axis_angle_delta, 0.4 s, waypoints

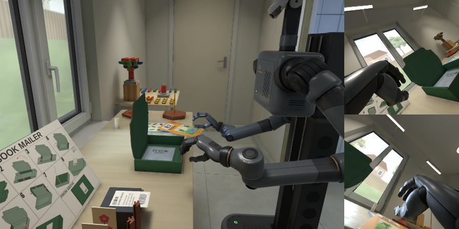R 392 -353 778, 95 -10 -29, 27 -16 95, 26, tips 17 26 124, 25 68 124, 6 68 125, -14 68 121. L 441 268 868, 65 -40 -64, -54 34 -77, 20, tips 17 -29 123, 25 -65 125, 6 -65 124, -14 -65 121. Base. Camera 467 1025 1242, 5 -96 -29, -100 -6 1

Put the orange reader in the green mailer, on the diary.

right position: -6.5 -1.0 -5.8; rotation: -0.45 -0.02 -0.89 15.4; gripper: 2.6; thumb: 0.0 0.0 0.0; index: 0.0 0.0 0.0; middle: 0.0 0.0 -0.1; ring: 0.0 0.0 0.0
left position: 0.0 0.0 0.0; gripper: 2.0; thumb: 0.0 0.0 0.0; index: 0.0 0.0 0.1; middle: 0.0 0.0 0.0; ring: 0.0 0.0 0.0
